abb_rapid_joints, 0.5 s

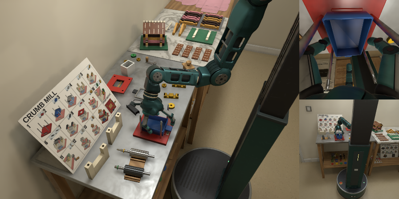R joints -37 5 98 22 -85 155, 300 226 922, -28 -14 -95, -35 -91 24, 103, tips 0 -60 153, 53 30 152, -51 30 152. Torso joints 837. Base. Camera 32 837 1700, 33 -64 -69, -89 -46 0
MoveAbsJ [-36.7,4.6,98.1,22.1,-85.1,155.0], vmax, fine, tool0;
g_MoveTo 103.4;
Set_thumb [0.0,-60.2,152.5];
Set_index [52.5,30.3,152.5];
Set_middle [-51.2,29.6,152.3];
Set_torso [837.1];
Set_base [0.0,0.0,0.0];

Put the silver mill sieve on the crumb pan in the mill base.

MoveAbsJ [-36.6,8.8,113.1,22.7,-103.0,162.3], vmax, fine, tool0;
g_MoveTo 103.3;
Set_thumb [0.0,-59.9,152.6];
Set_index [53.0,30.3,152.4];
Set_middle [-51.6,29.6,152.3];
